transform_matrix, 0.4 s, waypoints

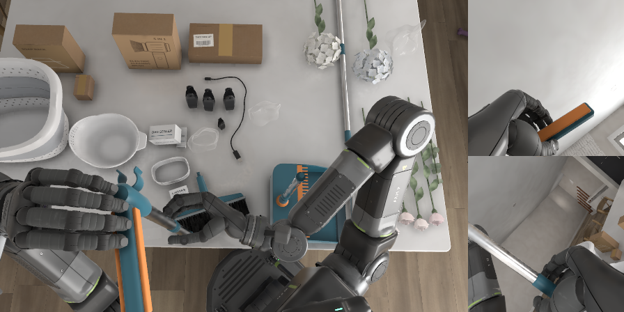R 330 37 1455, 36 93 7, 93 -37 9, 25, tips 15 26 125, 21 66 125, 5 66 125, -13 67 121, -27 68 109. L 305 67 1777, -76 -65 -2, 9 -7 -99, 21, tips 15 -27 125, 21 -63 125, 5 -62 125, -12 -64 121, -27 -61 109. Camera 202 10 2171, 19 -20 -96, -70 -72 1
right matrix: -0.104 0.927 0.361 0.330 -0.031 -0.366 0.930 0.037 0.994 0.085 0.067 1.455; gripper: 0.025; thumb: 0.015 0.026 0.125; index: 0.021 0.066 0.125; middle: 0.005 0.066 0.125; ring: -0.013 0.067 0.121; little: -0.027 0.068 0.109
left matrix: -0.648 0.093 -0.756 0.305 0.753 -0.071 -0.654 0.067 -0.115 -0.993 -0.024 1.777; gripper: 0.021; thumb: 0.015 -0.027 0.125; index: 0.021 -0.063 0.125; middle: 0.005 -0.062 0.125; ring: -0.012 -0.064 0.121; little: -0.027 -0.061 0.109

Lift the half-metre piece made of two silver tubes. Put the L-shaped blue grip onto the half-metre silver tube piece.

right matrix: -0.104 0.927 0.361 0.330 -0.031 -0.365 0.930 0.036 0.994 0.086 0.066 1.455; gripper: 0.042; thumb: 0.015 0.019 0.125; index: 0.021 0.075 0.125; middle: 0.004 0.075 0.125; ring: -0.013 0.076 0.122; little: -0.027 0.078 0.109
left matrix: -0.773 0.104 -0.625 0.300 0.624 -0.051 -0.780 0.060 -0.113 -0.993 -0.025 1.777; gripper: 0.006; thumb: 0.015 -0.047 0.120; index: 0.021 -0.052 0.121; middle: 0.005 -0.058 0.123; ring: -0.012 -0.063 0.121; little: -0.027 -0.060 0.109
